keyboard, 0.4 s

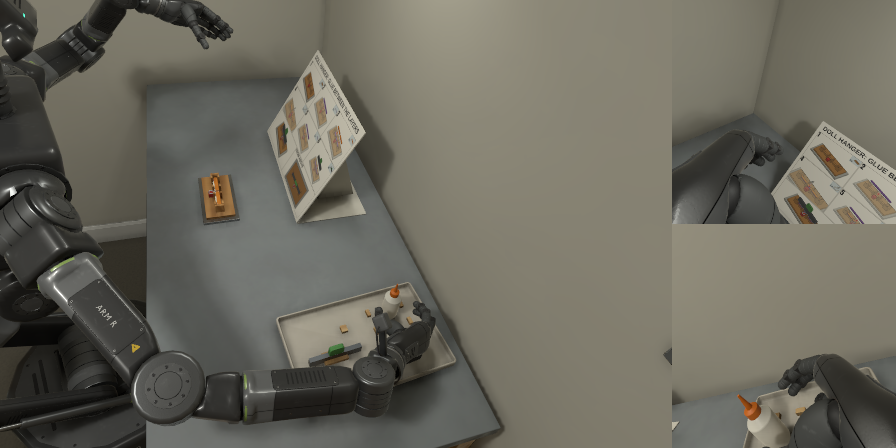R 199 748 502, -12 44 89, 99 0 14, 64, tips 15 7 124, 24 86 125, 6 87 125, -10 40 66, -21 39 60. L -256 487 1114, 74 61 -29, -31 -7 -95, 96, tips 15 12 123, 21 -106 124, 4 -106 125, -13 -107 122, -28 -104 102. Base. Camera 818, 7 71 70, 100 -9 0

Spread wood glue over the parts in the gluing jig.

R> a4 f13 w25 x1
